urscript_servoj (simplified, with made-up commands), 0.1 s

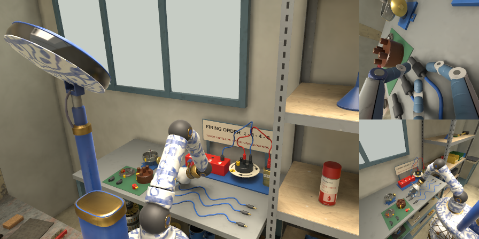R joints -8 40 -5 112 82 61 32, 503 239 20, 6 84 -54, -3 -54 -84, 34, tips 0 -26 147, 22 11 146, -21 10 146. Torso joints 479. Base. Camera -582 -554 879, 78 52 -36, 53 -84 -5
servoj([-0.1423, 0.7010, -0.0931, 1.9503, 1.4241, 1.0621, 0.5668])
rq_move(194)
set_thumb([0.000, -0.026, 0.147])
set_index([0.022, 0.011, 0.146])
set_middle([-0.021, 0.010, 0.146])
set_torso([0.479])
set_base([0.000, 0.000, 0.0000])

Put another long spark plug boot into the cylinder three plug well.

servoj([-0.1503, 0.7136, -0.0853, 1.9458, 1.4368, 1.0500, 0.5611])
rq_move(196)
set_thumb([0.000, -0.023, 0.147])
set_index([0.020, 0.012, 0.147])
set_middle([-0.020, 0.012, 0.147])
